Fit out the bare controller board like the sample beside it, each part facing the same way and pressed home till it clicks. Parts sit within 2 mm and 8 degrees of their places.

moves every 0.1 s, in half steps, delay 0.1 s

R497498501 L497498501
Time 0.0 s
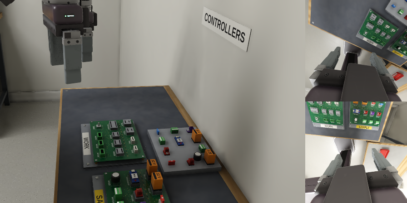C526 R459556399501600500548500412094e412448397 L450575480499600500548500412094e402467479

L492498504
L482498512
L464498524
L444498537
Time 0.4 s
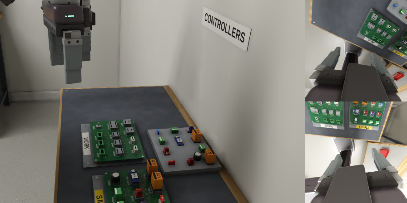C526 R459556399501600500548500412094e412448397 L447575482499600500548500412094e402466480

L425496551
L414496560
L408496566
L404496568
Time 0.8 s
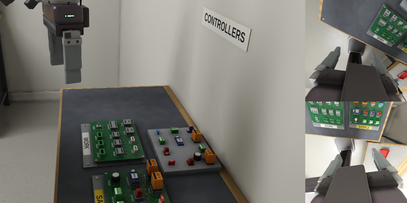C526 R459556399501600500548500412094e412448397 L431574493500600499548500412094e393461485

L405496566
L405498566
L405498566
L405496566
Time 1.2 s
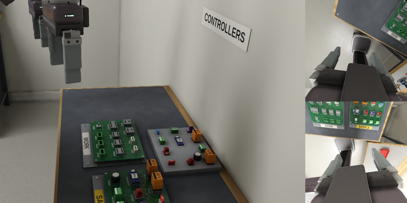C526 R459556399501600500548500412094e412448397 L411574507500600499548499412094e382456492

L405496566
L405496566
L405498566
L405498566
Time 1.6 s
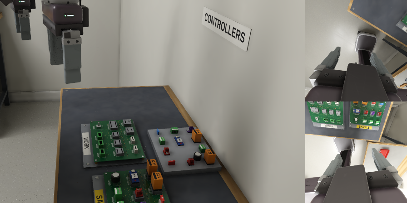C526 R459556399501600500548500412094e412448397 L392573521501600499548498412094e371454498

L410496562
L422496556
L438498542
L459498528502500504500
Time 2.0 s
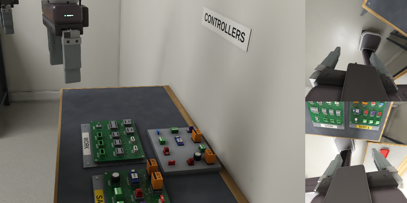C526 R459556399501600500548500412094e412448397 L374573534501600499548498412094e362454504

L478498514
hold
hold
hold
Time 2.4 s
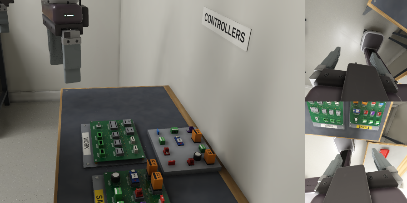C526 R459556399501600500548500412094e412448397 L370573536499600499548500412094e360454506

B504498498
B513493491
B525486483
B537480475
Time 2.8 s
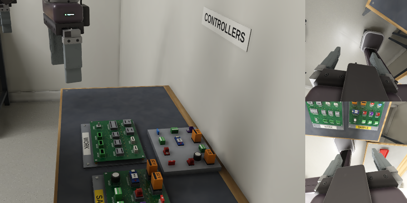C526 R462555397502600500546499411094e417448395 L378573536500600499546499411094e368454506

B545476470
B551472466
B553470465
B552471465
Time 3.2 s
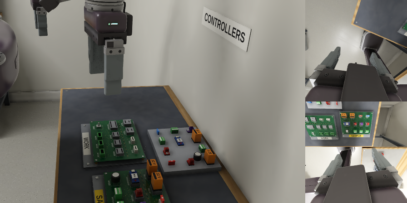C526 R485556387501600500537500407094e438448389 L414573534499600500537500407094e399454504

B548474468
L496498499 B540478473
B530484480
B517491488
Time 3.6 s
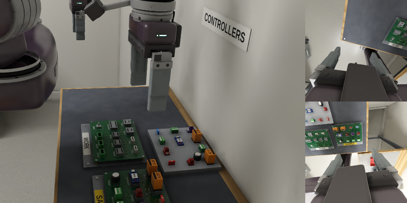C526 R501557377500600500530500405094e452448384 L441573529499600500529500404094e421454501

hold
hold
hold
hold
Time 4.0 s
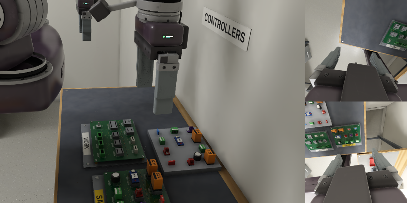C526 R501556375501600500528500404094e455448382 L444573528499600500528500404094e427454500

hold
hold
hold
hold
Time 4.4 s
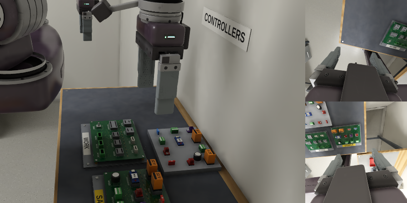C526 R503556375501600500528500404094e456448382 L445573528499600500528500404094e428454500

hold
hold
R500502500 L500502500
R501512498e500512500 L500510500e500512500
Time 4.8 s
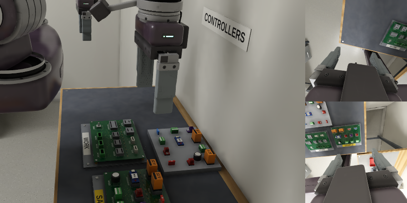C526 R502556375501600500528500404094e456448382 L445573528499600500528500404094e428454500

R500526500e500528500 L500524500e498526499
R498538499e500538500 L499538497e500538500
R498548499e506542499 L498548499e504546505
R498550499e508544498 L498552499e504548508
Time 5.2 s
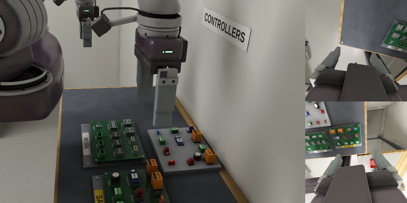C526 R502563375501600500528500404094e456453382 L445580528499600500528500404094e428459501

R500544500e503544499 L500546500e502544504
R500538500e497540501 L500536500e499538497
R498538499e500540500 L498538499e499540497
R498540499e500542500 L498540499e500542500
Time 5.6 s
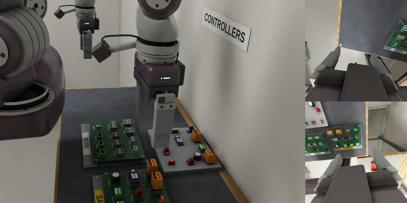C526 R502574375501600500528500404094e457465382 L444591528499600500528500404094e428472501

R498540499e497542501 L500538500e500540500
R500540500e497542501 L500538500e498540499
R500532500e494540501 L498534499e496538492
R498520499e489532502 L498522499e493530488
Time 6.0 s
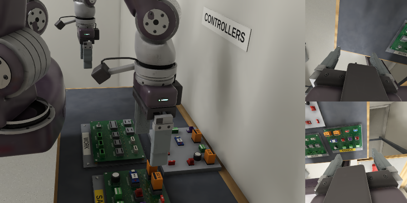C526 R502583375501600500528500404094e456474382 L445599528499600500528500404094e428480501

hold
hold
R500500500
hold
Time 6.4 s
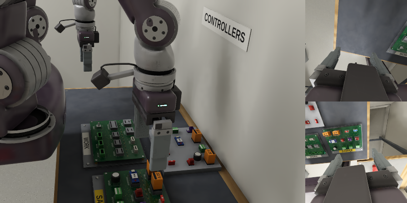C526 R502583375501600500528500404094e455475382 L444600528499600500528500404094e427482500

hold
R504500508500500500460
R511500519500500500460
R521500536500500500460
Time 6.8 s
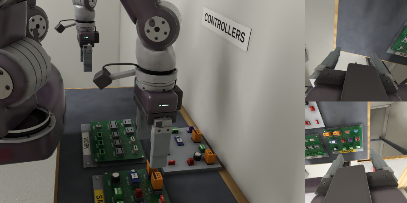C526 R503584376501600500528500404067e456475382 L444600528499600500528500404094e428482500

R534500554500502500479
R544500571
R551500585501504498500
R553498589
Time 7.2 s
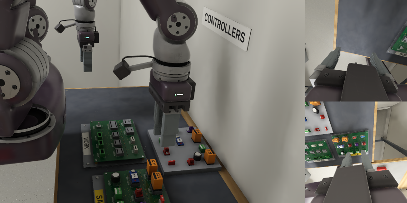C526 R511584389500600499527499404033e461477386 L445600528499600500528500404094e428482500

R555498590501504498500
R555502590
R553506589503504499500
R551514585
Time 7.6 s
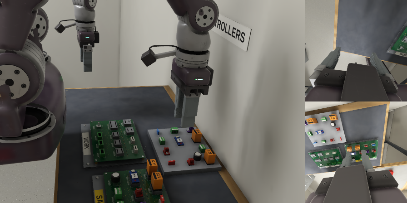C526 R523584409500600499524499403033e471481393 L445600528499600500528500404094e428482500

R547522577501502498500
R542532567501502498500
R536542561
R532554553503504499500
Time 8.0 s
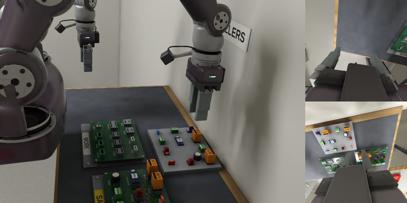C526 R533591427500600499523499403033e484490405 L445600528499600500528500404094e428482500

R528562545
R521572533502502497500
R515580524502502497500
R510578514501502498500
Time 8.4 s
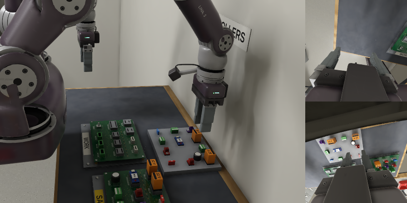C526 R538604435500600499520499402033e491499411 L445600528499600500528500404094e427482500

R504570508501502498500
R501550503
R498530499
R499514497
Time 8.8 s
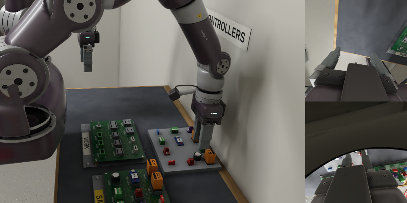C526 R539618437500600500519500402033e497509415 L445600528499600500528500404094e427482500

hold
hold
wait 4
R498498496
hold
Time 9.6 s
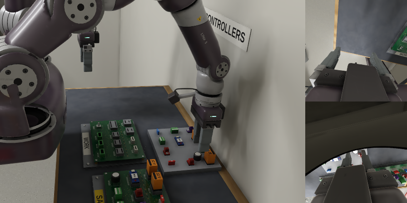C526 R539619436501600500519500402033e498510415 L445600528499600500528500404094e427482500

hold
R498498499
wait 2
R496500502
R495502504
R496512502
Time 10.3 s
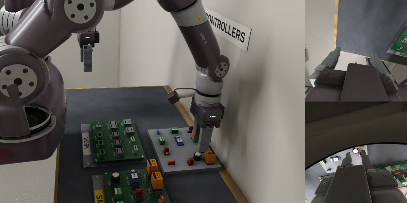C526 R539619437501600500519500402033e498510415 L445600528499600500528500404094e427482500

R497524501
R498534499
R498536499
R498530499
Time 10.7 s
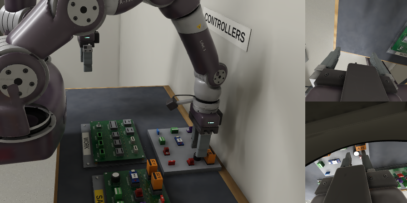C526 R539626437500600500519500402033e500515417 L445600528499600500528500404094e427482500

R497518498
R499506497
R499502497
hold
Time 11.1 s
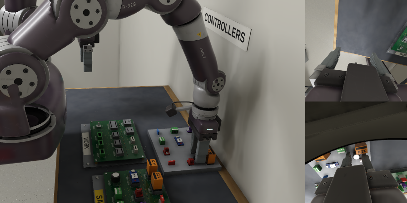C526 R539629437501600500519500402033e501516417 L445600528499600500528500404094e427482500

hold
R498498499500500500467
hold
hold
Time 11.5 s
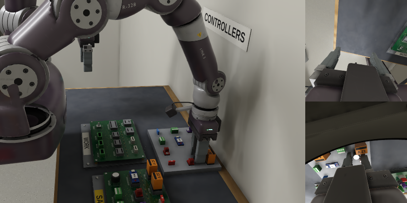C526 R538629437500600500519500402021e501517417 L445600528499600500528500404094e427482500

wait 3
R498494499
R498488499
R492472502
R478458507
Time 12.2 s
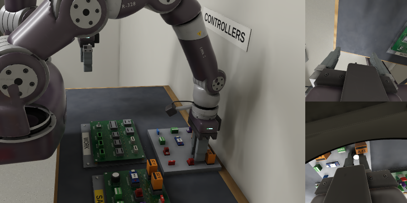C526 R538628437501600500519500402021e500516417 L445600528499600500528500404094e427482500

R452458521
R427470533
R411484539
R402494542
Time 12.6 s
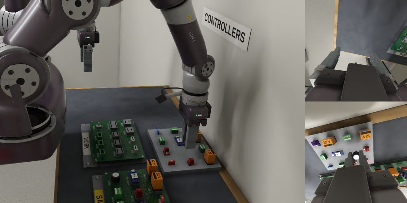C526 R527620443501600500519500402021e490506421 L445600528499600500528500404094e428482500

R402498545501498503500
R400500544
R400500544
R398500544
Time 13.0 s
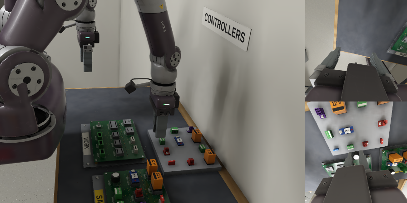C526 R509619452501600500520499402021e482503426 L445600528499600500528500404094e428482500

R402498545502498501500
R402500542
R400500544
R403500543
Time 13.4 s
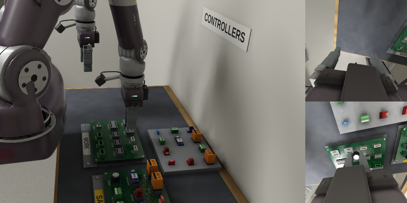C526 R487620462501600500521500402021e469501433 L445600528499600500528500404094e428482500

R414502538
R432504529500498500500
R463504516
hold
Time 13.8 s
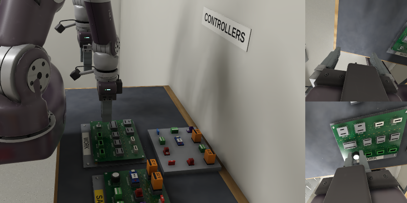C526 R469620470501600500522499402021e458501439 L444600528499600500528500404094e428482500

hold
hold
hold
hold
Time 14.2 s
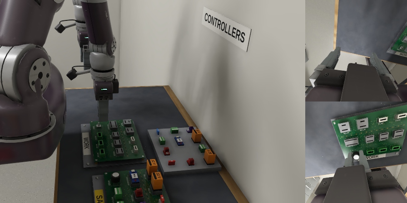C526 R468620471501600500522500402021e457502440 L444600528499600500528500404094e428482500

R498498499 L499500497
R499496497e499500497 L499508497e502510501
Re498502492 L499518497e500520500
R499498497e497508486 L500524500e498528499
Re495512482 L500528500e500532500
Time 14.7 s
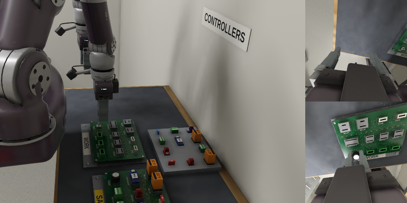C526 R468620471501600500522500402021e457502438 L445604528499600500528500404094e428486500

Re495512482 L499532497e500534500
Re495512482 L499532497e500532500
R499500497e497514483 L499526497e498530499
Re498512489 L499520497e498522499
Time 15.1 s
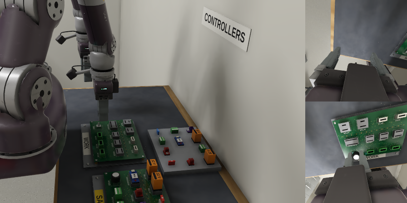C526 R468620471501600500522500402021e455505434 L445611528499600500528500404094e428493500

Re499508494 L499512497e500514500
R500500500
R500500500 L498498499
hold
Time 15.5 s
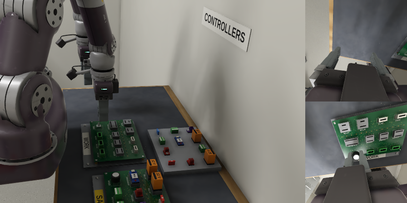C526 R468620471501600500522500402021e455506433 L444613528499600500528500404094e428494500

hold
hold
R488504504
R478506507
R484504506
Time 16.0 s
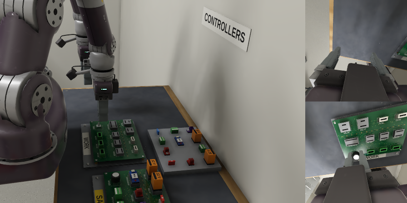C526 R467621471501600500522500402021e455506434 L444613528499600500528500404094e428494500

hold
hold
hold
hold
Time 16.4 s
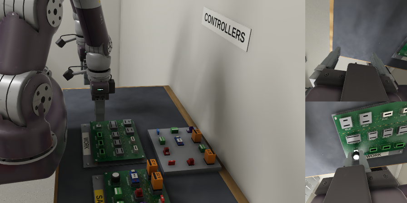C526 R465621472501600500522500402021e454507435 L444613528499600500528500404094e428494500

hold
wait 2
R497502498
hold
R497502498
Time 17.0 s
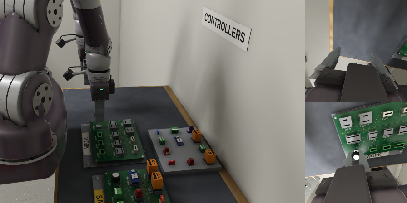C526 R464622472501600500522500402021e454507435 L444613528499600500528500404094e428494500

hold
hold
hold
R499498497502518501500
R499498497502540501500
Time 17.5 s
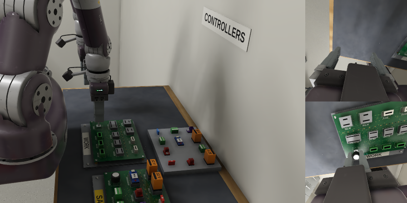C526 R464622472501600500520500402021e454507435 L444613528499600500528500404094e428494500

R499500497500564500500
R498500499500584500500
R498500499500598500500
R501500498501600498500
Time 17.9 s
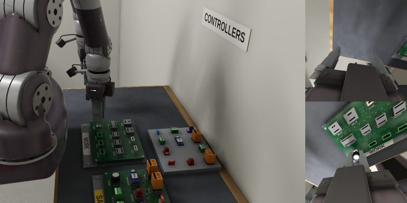C526 R464622472500600500476500403021e454507435 L444613528499600500528500404094e428494500

R501500498501602498500
R498500499501598498500
R498500499500584500500
R498498499500568500500
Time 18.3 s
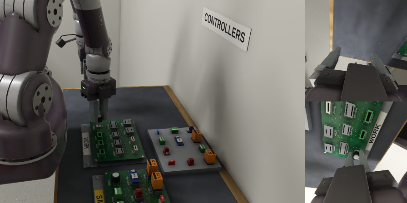C526 R464622472500600500413500451021e454507435 L444613528499600500528500404094e428494500

R501498498500544500500
R499498497501522498500
hold
R498500499500502500500
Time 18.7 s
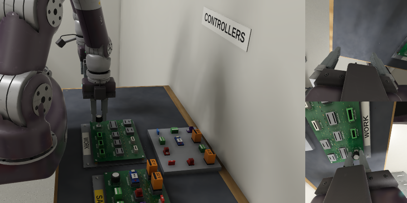C526 R464622472500600500402501478021e454507435 L444613528499600500528500404094e428494500

hold
R501498498
hold
hold
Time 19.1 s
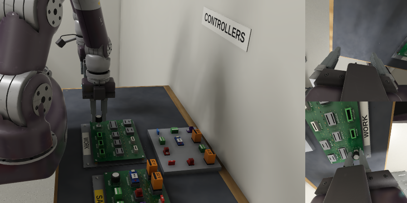C526 R464623472500600500402500478021e454507435 L444613528499600500528500404094e428494500

hold
R499502497
R499504497
R499508497
R499512497
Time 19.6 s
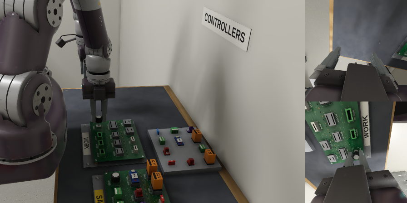C526 R464623472500600500402500478021e454508435 L444613528499600500528500404094e428494500

R499512497
R499510497
R499508497
hold
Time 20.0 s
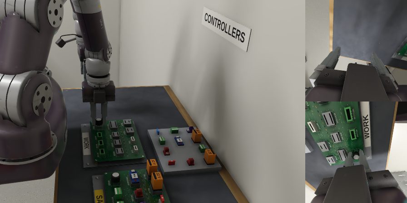C526 R464626472500600500402500478021e454509437 L444613528499600500528500404094e428494500

hold
hold
R499504497
R499510497
R498512496
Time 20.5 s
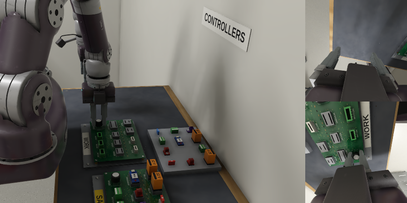C526 R464626472500600500402500478021e454510437 L444613528499600500528500404094e428494500

R498516496
R499518494
R499514494
R499510494
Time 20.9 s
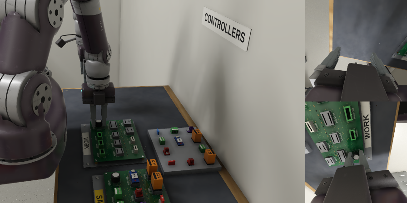C526 R464627472500600501402501478021e454510437 L444613528499600500528500404094e428494500

R499504497
hold
hold
R499498497
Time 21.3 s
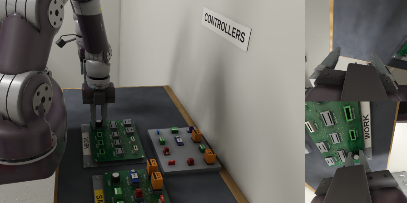C526 R464627472500600500402500478021e454510437 L444613528499600500528500404094e428494500

R499494497
hold
hold
hold
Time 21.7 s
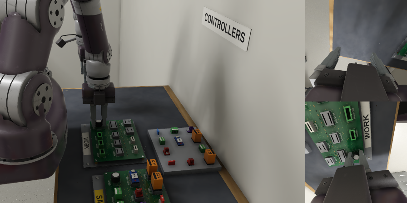C526 R464627472500600500402500478021e454510437 L445613528499600500528500404094e427494500

R499494497500500500511
hold
hold
hold
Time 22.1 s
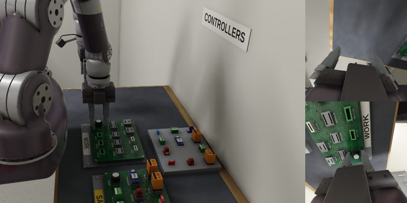C526 R464626472500600500402500478032e454510437 L444613528499600500528500404094e428494500

R498492499
R499478497
R507466497500496500500
R523464498500486500500
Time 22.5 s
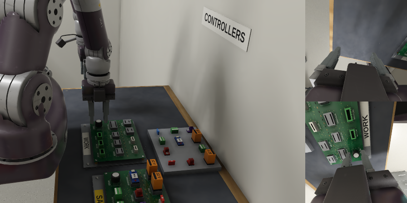C526 R464623472500600500402500478032e454508436 L444613528499600500528500404094e428494500

R547470498500466500500
R574478497500442500500
R596486497500426500494
R606492497500418500500
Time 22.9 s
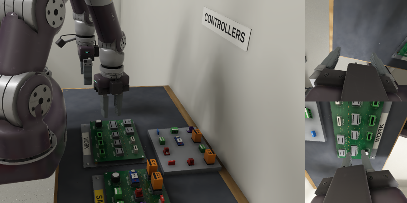C526 R476617472500600501414500449032e458506432 L444613528499600500528500404094e428494500

R609496496500416500500
R609500496500414500500
R609502496500414500500
R609502496501416498500
